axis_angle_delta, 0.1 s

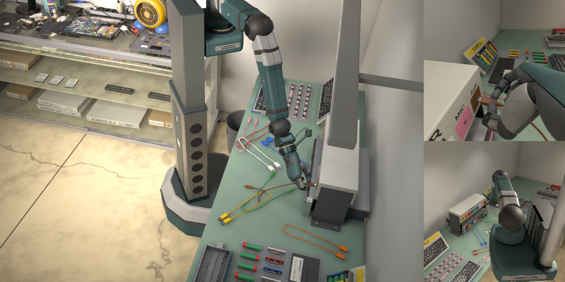R 139 -737 149, 53 -42 -73, -63 -77 -1, 2, tips 18 34 106, 20 57 109, 6 46 62. Base. Camera -495 -1496 1255, 24 68 -69, 95 -33 0

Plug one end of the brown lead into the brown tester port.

position: 0.2 -0.2 0.0; rotation: -0.36 -0.93 -0.05 0.5; gripper: 0.0; thumb: 0.1 0.8 -0.4; index: 0.1 -0.9 -0.6; middle: 0.0 0.0 0.0
base: 0.0 0.0 0.0
